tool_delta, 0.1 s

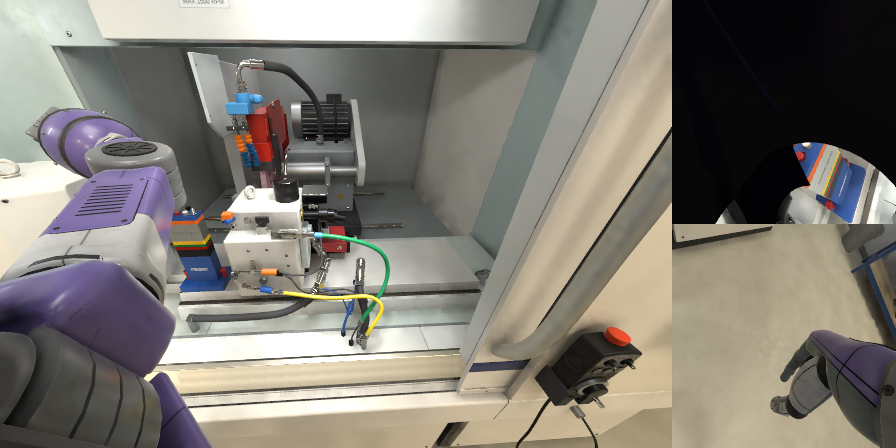R 329 816 -272, -32 88 -36, 90 39 16, 13, tips 14 27 125, 15 67 125, 6 43 74, -10 40 66. L -458 270 541, 0 100 0, -53 0 -85, 12, tips 16 -28 124, 15 -65 125, 7 -45 62, -10 -43 56. Base. Head 37 31. Camera 1456, 0 52 85, 100 0 0

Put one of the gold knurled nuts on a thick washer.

R500500500500500500499t500501500i500499499m500500500r500500500 L499499500500500500488t500495499i501504499m500500500r500500500 B500500500
